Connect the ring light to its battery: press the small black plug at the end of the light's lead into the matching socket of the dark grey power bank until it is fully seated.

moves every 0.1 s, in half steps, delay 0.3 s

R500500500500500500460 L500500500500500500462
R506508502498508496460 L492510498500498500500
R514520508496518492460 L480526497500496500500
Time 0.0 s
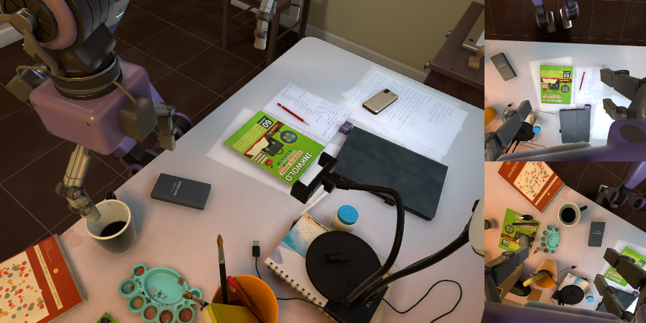C552 R467593314500600500539500592128e386526338 L523593410500600500539500592128e546545490

R524534511494532486500 L464546493500494500500
R537546515491546480460 L450564492500492500500
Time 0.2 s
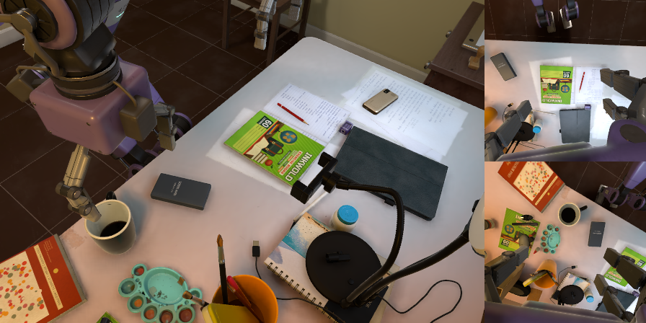C552 R467593314501600500540500592128e386526338 L523593410500600500538500592128e546545490

R541552519491552476460 L442574490500490500500
R543554521489552474460 L440574490500490500500
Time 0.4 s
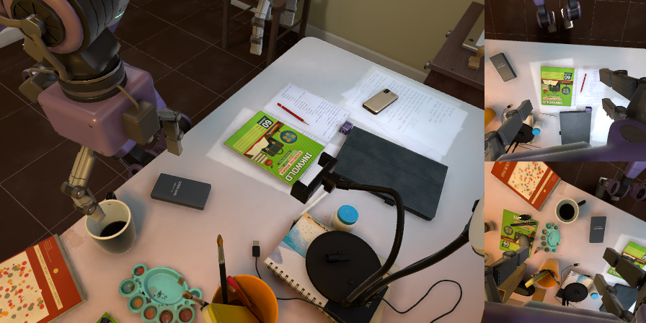C552 R469596315504600497548500588122e386526338 L520597409500600500536500593121e546545489

R541554521489554474462 L440574490500490500500
R541554519489554474500 L442574490498490502500e501528460
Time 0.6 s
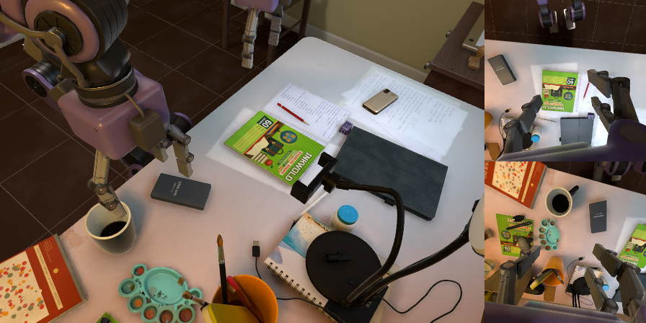C552 R474602316511599492564499577088e386525339 L514604408500600500533500594090e547548487

R543554519489554476500 L452562492498492502500
R543554521489552476500e547524464 L470540493500494500500
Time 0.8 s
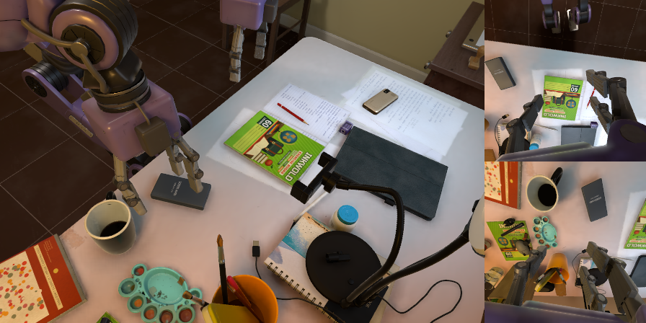C552 R478608319518597485578496562065e387523340 L507613407501600500529499596090e547551482

R541556521489552476500e546556444 L484520497
R541554519491552476500e547600424
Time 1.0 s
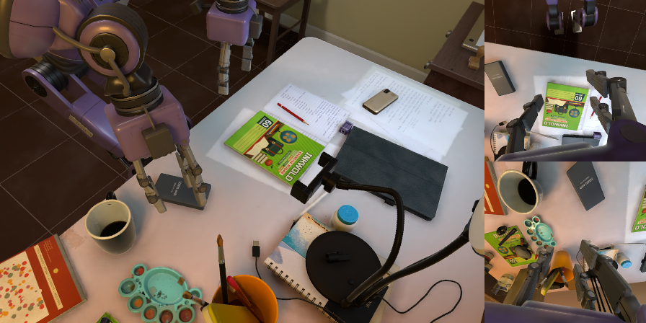C552 R483614320522595476589490545048e391521340 L501621406500600500526500597090e547555478

R539548517491546476500e541636419
R530538511491538480500
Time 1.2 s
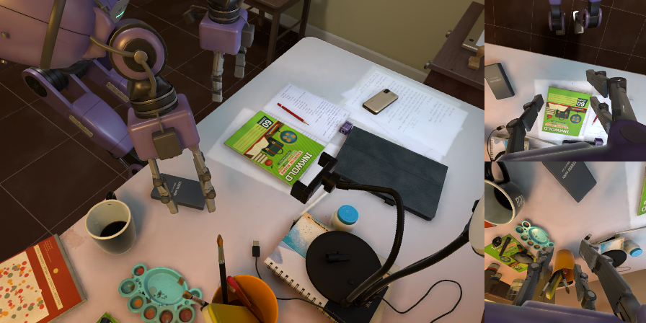C552 R487620323524591467595484527048e396524336 L498625406501600500524500597090e547557474

R522532509493534484500e534674447
R524532507494532486500e547660466 L500500500
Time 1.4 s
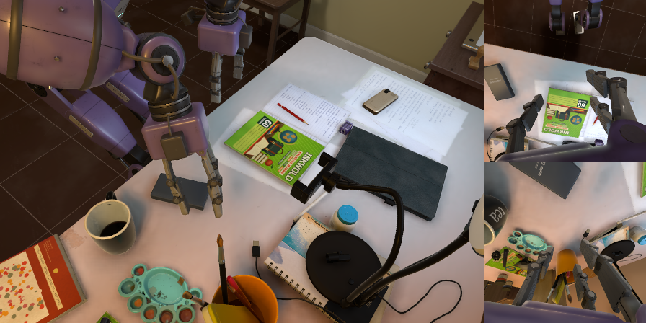C552 R492626325525588459597476509048e402534327 L498625406501600500524500597090e547557473

R540548503491536484500e569658484
R556564494491538482500
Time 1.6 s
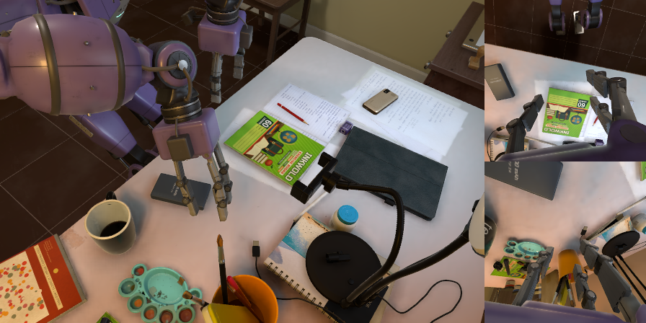C552 R495630326525585453595470496048e405553319 L498625405500600500524500597090e547557474

R561568478494524490500
R555558464498508496500
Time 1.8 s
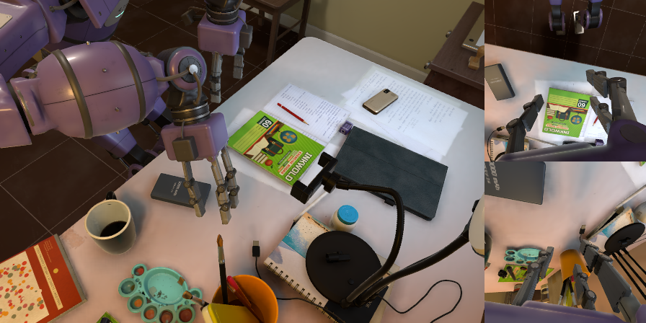C552 R498634326523582448592464484048e410570315 L498625405500600500524500597090e547557474

R539540469
R523524479
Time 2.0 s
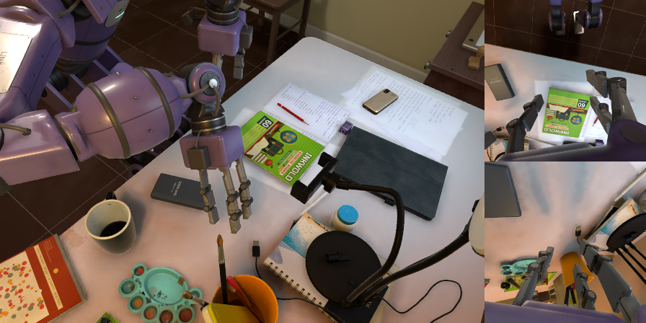C552 R505642325521580443587458473048e419587315 L498625405500600500524500597090e547557474

R512510488
hold
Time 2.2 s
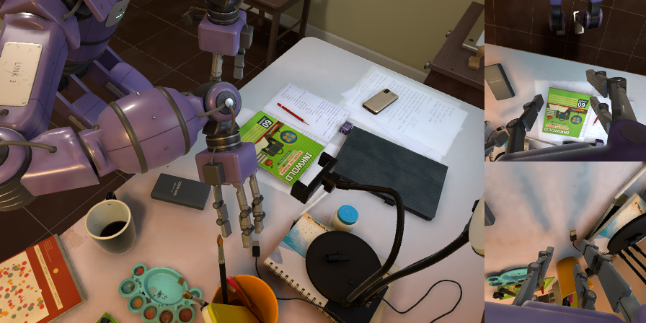C552 R510647321520579442586457471048e423595316 L498625405500600500524500597090e547557474

R500500500498500500500
hold
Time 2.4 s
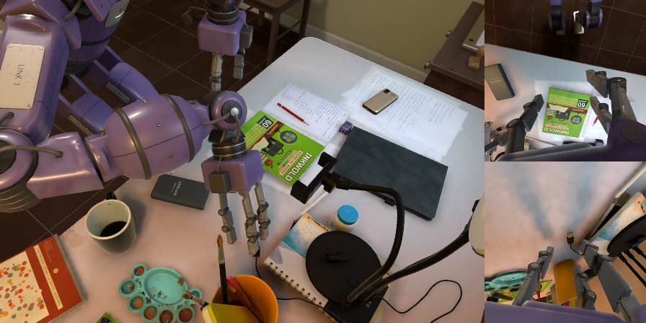C552 R512649319520579442586457471048e425597317 L498625406500600500524500597090e547557474

hold
hold
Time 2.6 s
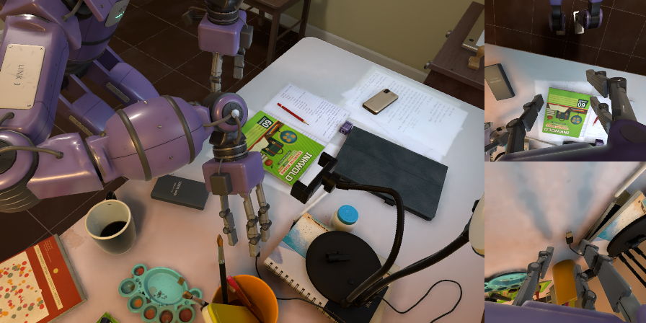C552 R512649319520579442586457472048e425597317 L498625405500600500524500597090e547557474

R502502498510504502482
R504502494520510503500
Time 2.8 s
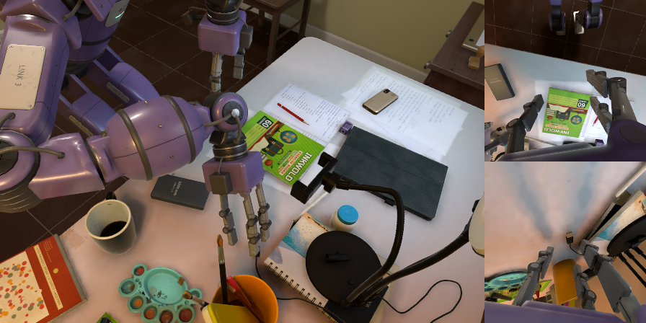C552 R512649319520579442586457472048e425598317 L498625405500600500524500597090e547557474

R506504490530516507500
R506506490538520509500e512496500
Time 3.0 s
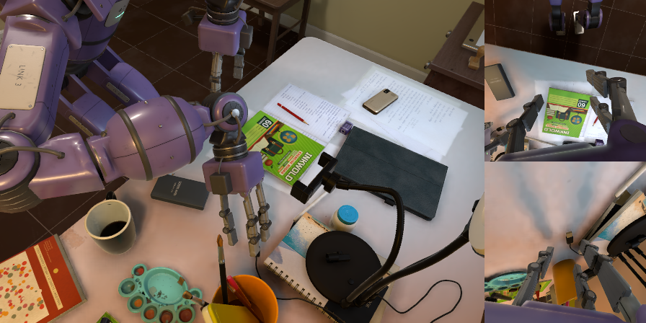C552 R512650319520579442586458471048e425598317 L498625405500600500524500597090e547557474

R508504490540520507500e516498501
R508504490538520507500e512502502
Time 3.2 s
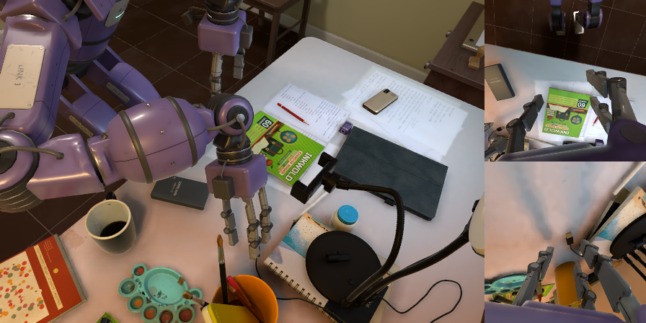C552 R513650318516585449585462463045e425598317 L498625405500600500524500597090e547557474

R508512490526514505500
R508520490510506502500
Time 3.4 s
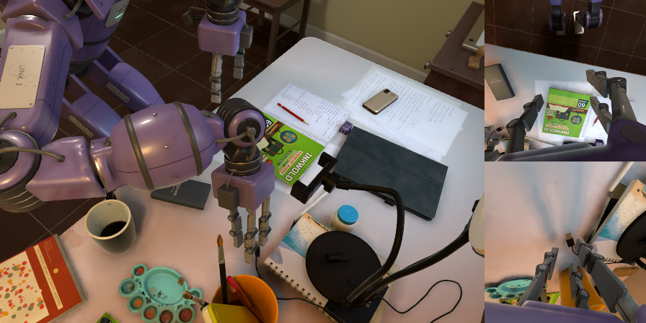C552 R514651317509592462582472451030e427597317 L498625405500600500524500597090e547557474

R504522492502502500500
R504518492
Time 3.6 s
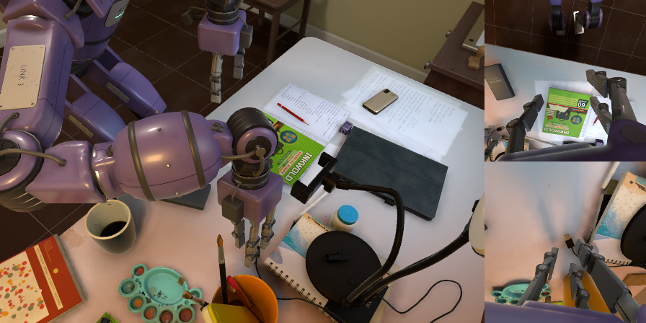C552 R515651316505597475579481442030e428598317 L498625405500600500524500597090e547557474

R504514494
R502508498
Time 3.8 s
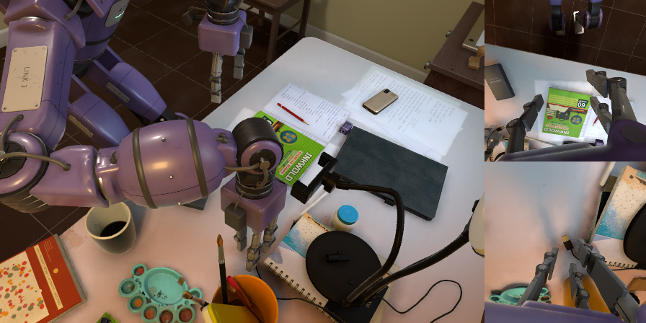C552 R515654315504597477578483440030e430599317 L498625405500600500524500597090e547557474

R500504500
hold
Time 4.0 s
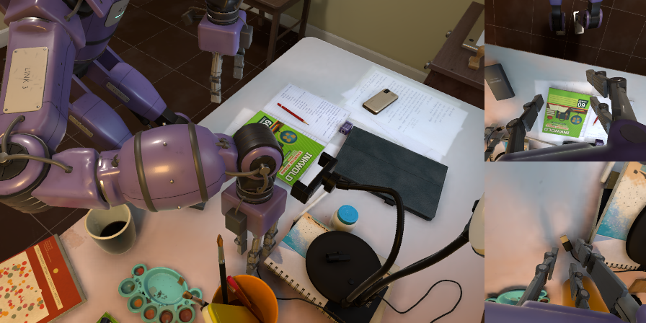C552 R516656314504597477578483440030e430600318 L498625405500600500524500597090e547557474

hold
R504502496500498500493
R506500496500498500470
hold
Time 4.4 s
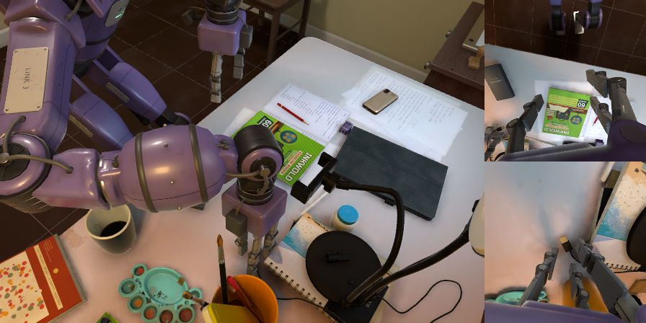C552 R516656314504597477578483440030e430600318 L498625406500600500524500597090e547557474

R502500498
hold
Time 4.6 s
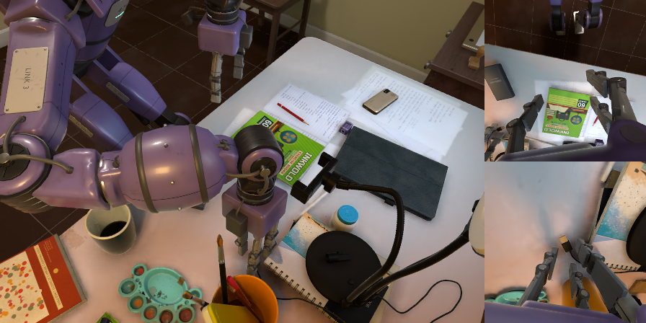C552 R516656314504597478579483441030e430600318 L498625406500600500524500597090e547557474

hold
hold
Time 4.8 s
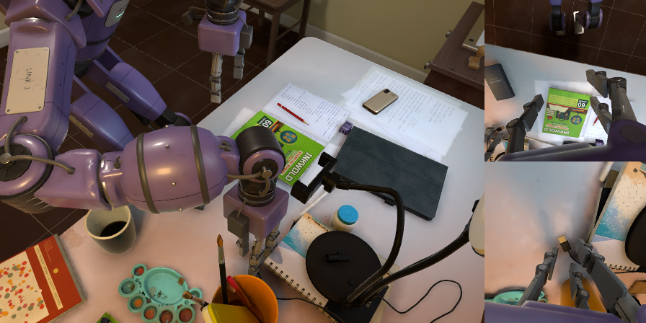C552 R517656313504597478579483441030e430600318 L498625405500600500524500597090e547557474

hold
hold
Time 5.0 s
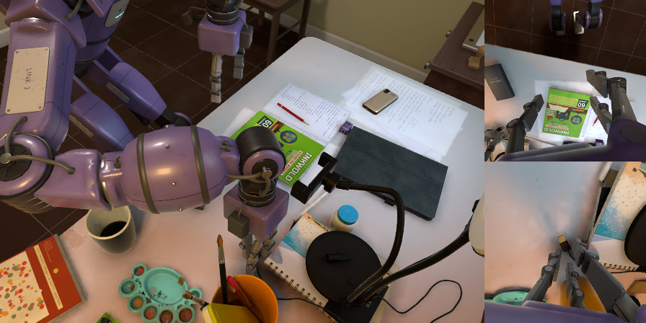C552 R517656313504597477579483441014e431600318 L498625405500600500524500597090e547557474

R496492502
R490484508
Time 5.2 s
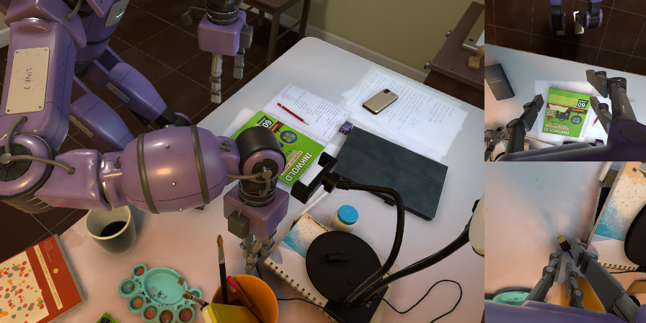C552 R517656313504597477579483441013e431600318 L498625405500600500524500597090e547557474

R479472519
R465464529
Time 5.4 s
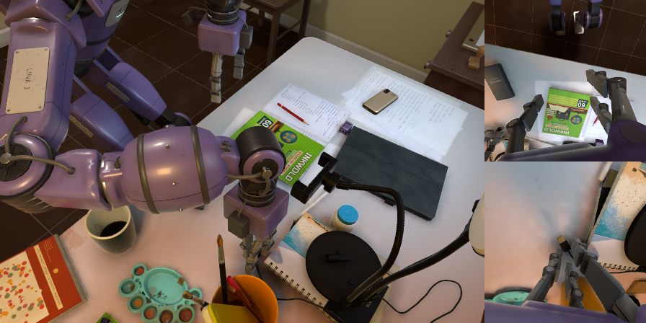C552 R517656313504597477579483441013e431600318 L498625405500600500524500597090e547557474

R453458540
R444460546 L500500498
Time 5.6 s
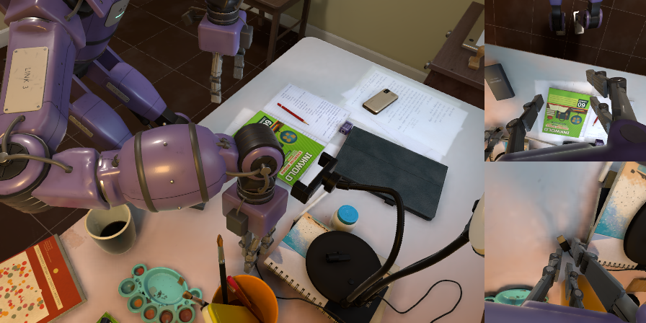C552 R516654314504597477579483441013e430599317 L498625405500600500524500597090e547557474

R441460542508502498500 L496502490
R443462532518504491500e428432494 L491506480
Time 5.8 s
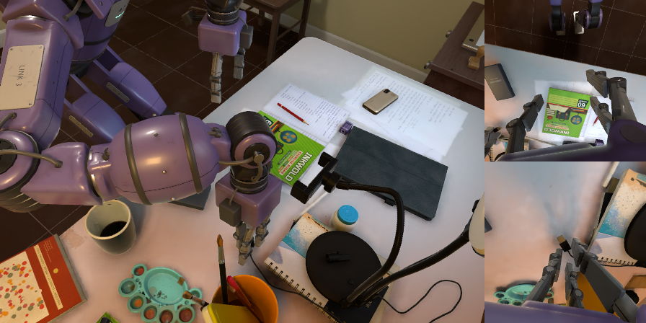C552 R512650317505597477579482441013e426597317 L498625405500600500524500597090e547557474

R456474512524506487500e420412499 L489508472
R474484495526506485500e430426504 L487508466
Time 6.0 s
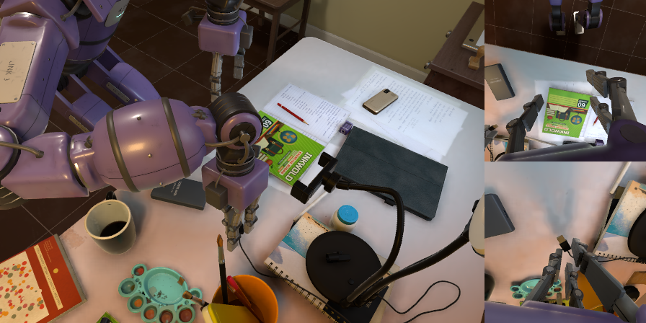C552 R506645322505597477579482441013e422593316 L498625405500600500524500597090e547557474

R486488490526506485500e440482508 L487510464e491504464
R486488486529508483500e436544512 L484512455e486504454
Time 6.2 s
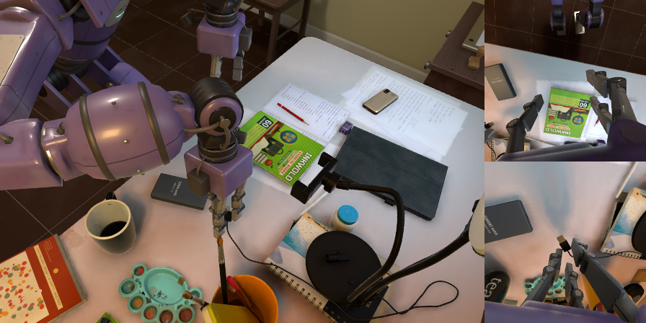C552 R499641326508598482577483439013e413586315 L497626403500600500524500597090e546558471

R475484479537510477500e425586521 L476516433498498500500e478510439
R467484475541512473500 L467524419e469514423
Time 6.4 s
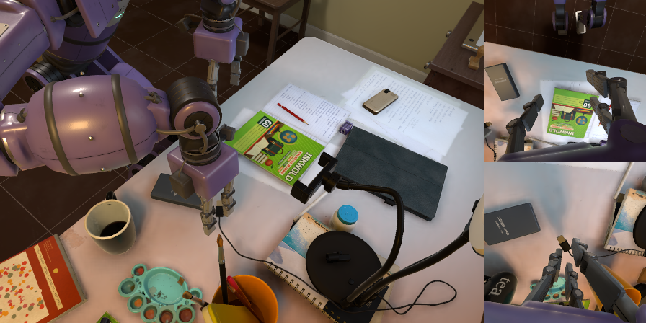C552 R496639326513599491575484436013e405577315 L496626400500600500524500597090e546559467

R467484473543514471500 L467522413
R469482475545512470500 L469520413
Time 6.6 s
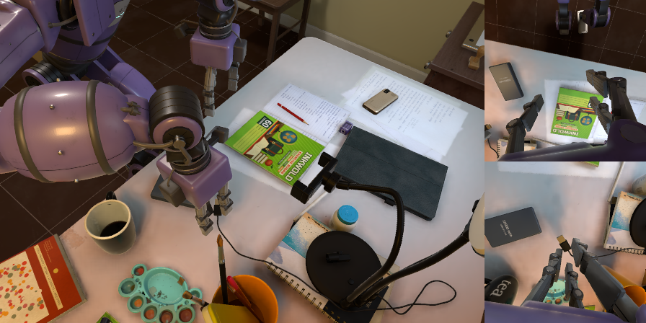C552 R495638325520598502572487432013e399581317 L494627395500600500524500597090e544559462

R469482475545512472500 L469522415
R469482475545512472500 L469526415
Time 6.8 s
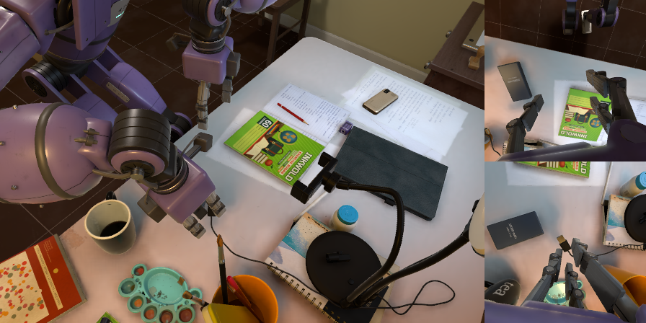C552 R491636322531594516568491427013e390593320 L490630386500600500523500597090e540561453

R471482477545510470500 L469534417
R471480477543510471500 L471540427498500500500e450520442
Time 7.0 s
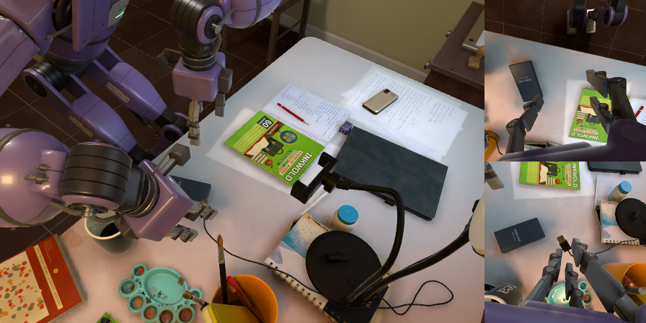C552 R488633319542585530563496423013e384603325 L487633376500600500523500597090e536563444

R471480477543512471500 L478542439
R469480477545512470500 L484538453
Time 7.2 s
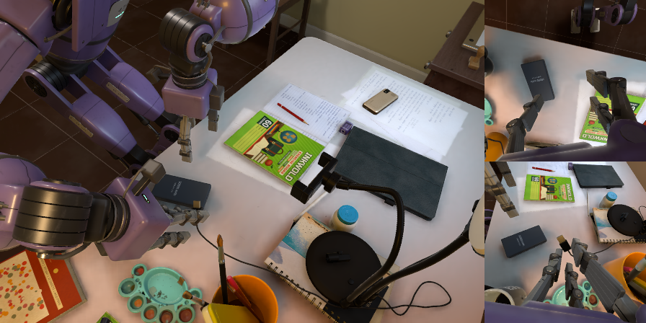C552 R484631316553574542559503420013e380610329 L483635367500600501523499597090e530565436

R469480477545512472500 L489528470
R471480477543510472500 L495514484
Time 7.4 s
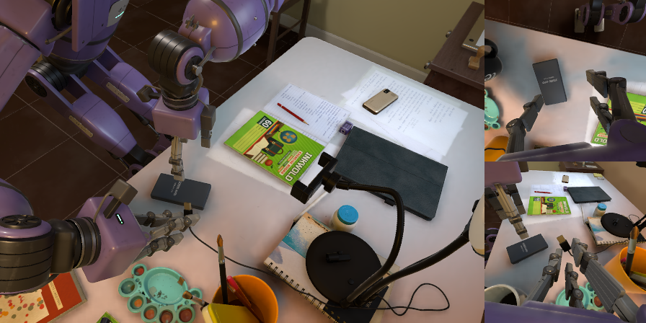C552 R480629313563559551557510418013e379617332 L480640358500600501523499597090e524568429

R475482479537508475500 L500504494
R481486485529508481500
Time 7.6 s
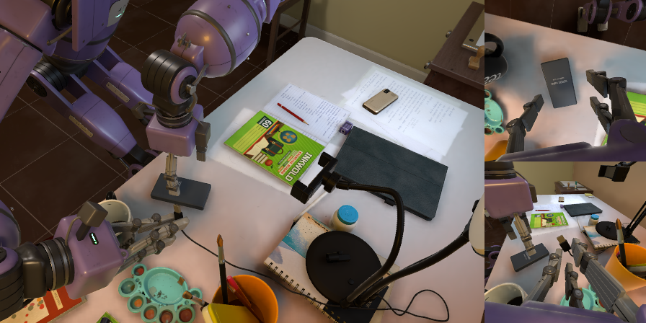C552 R477626311571542556554517418013e378623336 L478644353500600501523499597090e520571425

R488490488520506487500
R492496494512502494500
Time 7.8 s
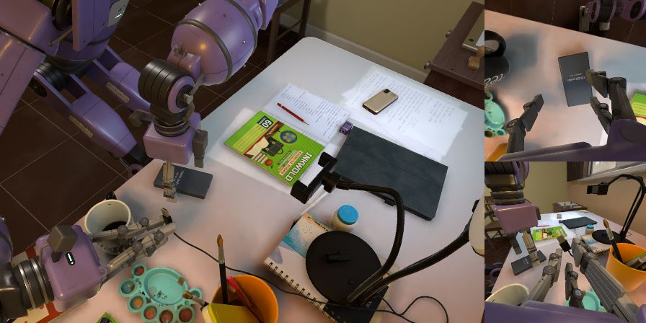C552 R473624308577525559553525419013e378628339 L477646351500600500523500597090e518572423

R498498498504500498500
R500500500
